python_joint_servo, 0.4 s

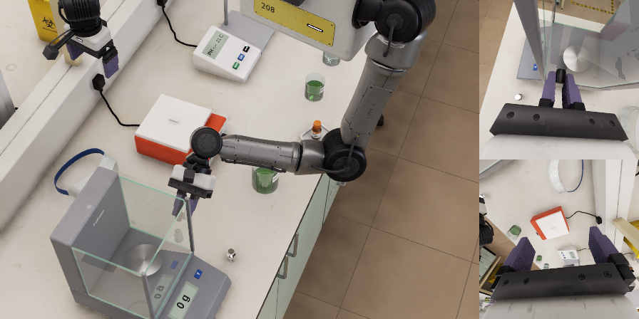R joints -28 129 8 130 104 -50 47, 375 -357 1327, 0 0 -100, 0 -100 0, 94. L joints 18 0 -57 92 147 82 67, 484 -42 1094, 78 14 -61, 18 -98 0, 15. Torso joints 650. Base. Camera 1196 601 2527, -51 -34 -79, -56 83 0
right.servo_j([-0.493, 2.246, 0.136, 2.264, 1.811, -0.874, 0.828])
right.gripper.move(0.094)
left.servo_j([0.320, -0.005, -0.990, 1.614, 2.567, 1.430, 1.171])
left.gripper.move(0.015)
torso.move(0.650)
base.move(0.000, 0.000, 0.000)

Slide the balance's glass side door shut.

right.servo_j([-0.493, 2.247, 0.136, 2.265, 1.810, -0.874, 0.829])
left.servo_j([0.315, 0.003, -0.986, 1.622, 2.568, 1.431, 1.169])
left.gripper.move(0.013)
